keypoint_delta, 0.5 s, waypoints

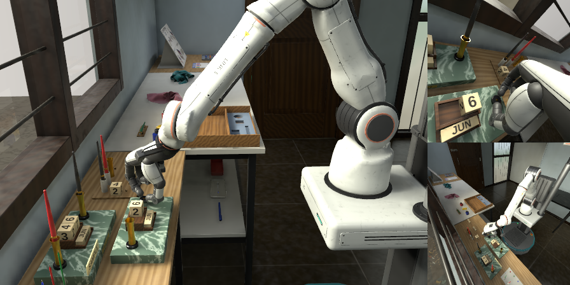R -191 554 920, -2 100 1, -72 -3 69, 9, tips 24 45 155, 25 86 157, 9 64 89, -15 61 79, -31 60 72. Base. Camera 592, 0 39 92, 100 1 0

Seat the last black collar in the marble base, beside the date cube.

R500506499493500507506501495t500507497i501493497m500500500r500500500l501500500
